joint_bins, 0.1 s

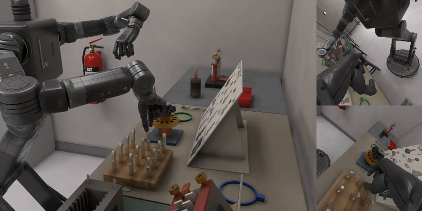R joints 69 57 -69 92 105 -67 -47, 475 -237 1018, 0 0 -100, 26 96 0, 12, tips 15 28 125, 15 65 125, 6 43 75, -10 40 66, -21 39 59. L joints 91 54 -74 108 129 -89 -62, 339 170 1152, 0 0 -100, 51 86 0, 30, tips 16 -16 107, 16 -78 108, 6 -43 74, -10 -40 66, -21 -39 59. Torso joints 377. Base. Camera 554 -1136 1430, -5 93 -36, 100 5 -1

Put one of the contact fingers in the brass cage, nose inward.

127 127 128 127 128 128 126 31 128 128 128 128 128 128 128 128 128 128 128 128 128 128 128 128 128 128 128 128 128 128 79 128 128 128 128 128 128 128 128 128 128 128 128 128 128 128 128 128 128 128
